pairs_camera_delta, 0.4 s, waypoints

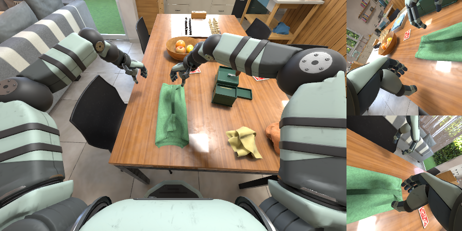R 23 -165 612, 0 58 82, -73 -56 39, 44, tips 13 11 104, 18 68 105, 3 68 105, -11 68 102. L -165 -187 631, 1 57 82, -58 67 -46, 44, tips 13 -11 104, 18 -68 105, 3 -68 105, -11 -68 102. Base. Head 0 55. Camera 1271, 0 -57 -82

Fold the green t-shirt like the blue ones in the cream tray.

R: position x=+15 y=-22 z=+93 rotation rx=-2.1 ry=+7.3 rz=+16.5 grip=-1 index index_x=+0 index_y=+1 index_z=+0 middle middle_x=+0 middle_y=+0 middle_z=+0 ring ring_x=+0 ring_y=-1 ring_z=+0 | L: position x=+125 y=-5 z=+78 rotation rx=-2.0 ry=-1.7 rz=-8.2 grip=-1 thumb thumb_x=+0 thumb_y=+0 thumb_z=+0 index index_x=+0 index_y=+0 index_z=+0 middle middle_x=+0 middle_y=+0 middle_z=+0 ring ring_x=+0 ring_y=+0 ring_z=+0 | base forward=+0 left=+0 turn_left=+0.0
